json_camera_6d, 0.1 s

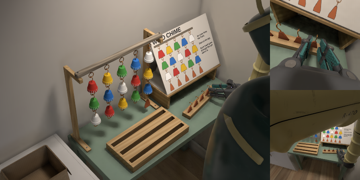R 430 2 2027, -70 -5 71, 63 -50 59, 26. Camera 1403, 1 -75 -66
{"arm": {"position": [0.430, 0.002, 2.027], "rotation": [-0.326, -0.862, -0.388, 0.632, -0.504, 0.588], "gripper": 0.026}}

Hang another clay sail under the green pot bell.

{"arm": {"position": [0.425, 0.006, 2.035], "rotation": [-0.328, -0.862, -0.387, 0.634, -0.504, 0.586], "gripper": 0.026}}
